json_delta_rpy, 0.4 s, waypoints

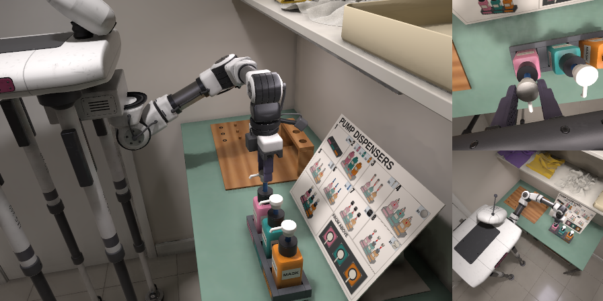R 590 -335 212, 0 0 -100, 6 -100 0, 30. Base. Camera 406 -1012 703, 11 85 -52, 98 -17 -6

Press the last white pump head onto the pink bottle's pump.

{"arm": {"position": {"x": 0.0, "y": 0.0, "z": 2.0}, "grip": 0.18}, "base": {"forward": 0.0, "left": -0.1, "turn_left": 0.0}}
